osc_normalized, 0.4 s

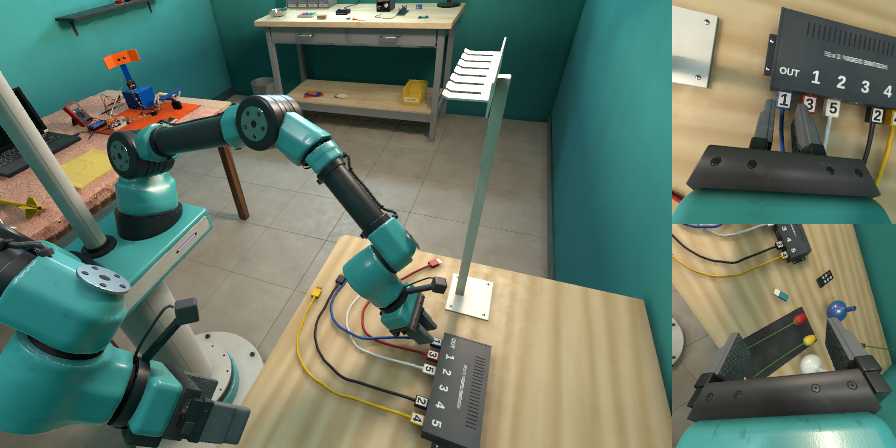R 647 -299 275, 56 38 -74, 83 -31 47, 94. L 849 51 43, 65 0 -76, 0 -100 0, 23. Camera 897 -426 736, -33 69 -64, 92 37 -8

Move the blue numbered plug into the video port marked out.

[0.000, 0.000, 0.000, 0.000, 0.000, 0.000, -1.00, -0.245, -0.001, 0.344, -0.007, 0.005, -0.002, 0.09]
